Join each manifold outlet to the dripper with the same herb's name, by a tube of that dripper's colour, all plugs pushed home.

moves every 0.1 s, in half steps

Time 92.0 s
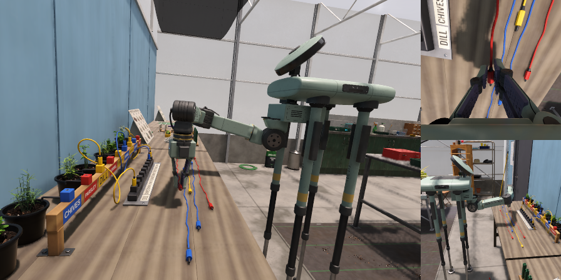C509 R477565429499600501595500532012e491516517

R475422549517452507500
R469434560519450510500
R464446566519452512500e513458529
R460452572521454516500e515454537
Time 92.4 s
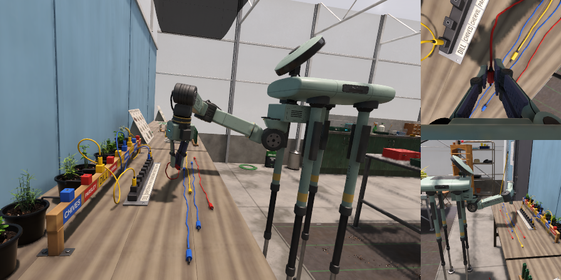C509 R471552442489599513578500563012e494508521

R458458577522456520500
R454460585524458525500
R452464590523462528500
R450468590522466532500e527464575
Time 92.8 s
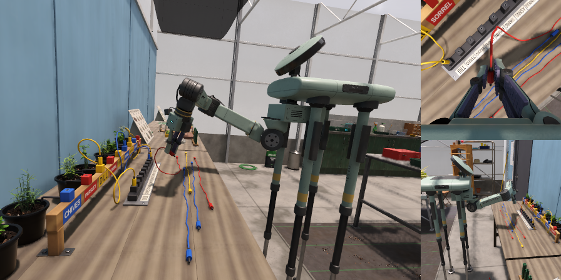C509 R463545457470593521559500581012e498500532

R447470594522468537500e534464581
R447474594521472539500e539468586
R448478591519474542500e540484588
R450482584518476543500e529514587
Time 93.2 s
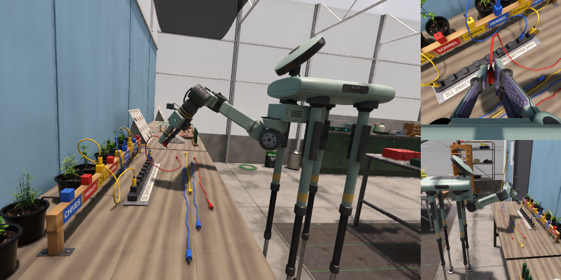C509 R451539479438575525538500592012e505495550

R451486583516476545500e531528591
R453494576514478546500e528544590
R454500574513480548500e534546590
R456506567511480549500
